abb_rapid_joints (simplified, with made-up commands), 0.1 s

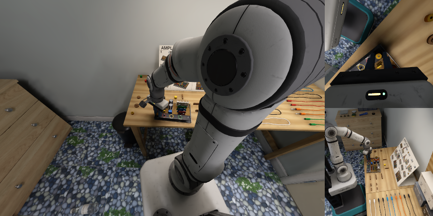R joints -11 -1 135 0 47 -113, 376 64 45, 0 0 -100, 82 57 0, 22. Torso joints 305. Base. Head -14 50. Camera -2 131 552, 62 -15 -77, -24 -97 0
MoveAbsJ [-11.4,-1.2,134.7,0.2,46.7,-113.4], v10, fine, tool0;
g_MoveTo 22.2;
Set_torso [305.0];
Set_base [0.0,0.0,0.0];
Set_head [-13.9,50.1];

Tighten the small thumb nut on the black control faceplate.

MoveAbsJ [-11.1,-1.3,134.8,0.7,46.6,-142.0], v20, fine, tool0;
Set_base [0.1,0.0,0.0];
